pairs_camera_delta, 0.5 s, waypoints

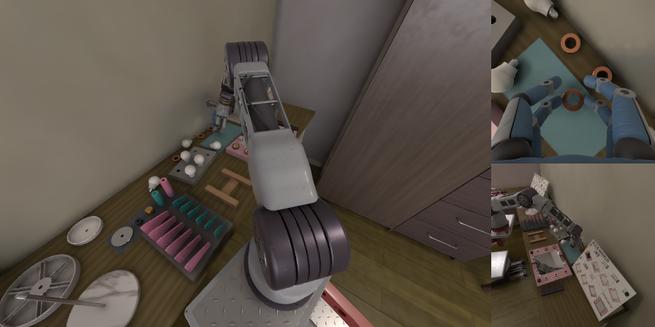R -166 -204 931, -37 72 58, -30 -69 66, 33, tips 18 -24 147, 18 24 147, -18 25 147, -18 -26 147. Base. Camera 571, 0 -70 -72

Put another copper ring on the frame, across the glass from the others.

position x=+112 y=-67 z=-20 rotation rx=+0.1 ry=+6.6 rz=+6.2 grip=+1 thumb thumb_x=+0 thumb_y=+0 thumb_z=+0 index index_x=+0 index_y=+1 index_z=+0 middle middle_x=+0 middle_y=-4 middle_z=-1 ring ring_x=+0 ring_y=+4 ring_z=-1
